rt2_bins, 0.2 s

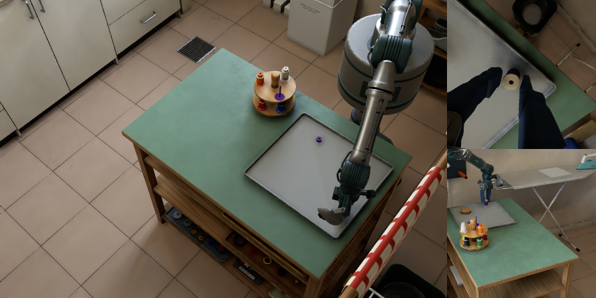R 739 -79 864, -1 0 -100, 100 -6 -1, 37. Base. Camera 1568 -211 2331, -55 -18 -81, -26 96 -4

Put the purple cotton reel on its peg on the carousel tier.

0 127 128 125 128 128 128 151 128 128 128
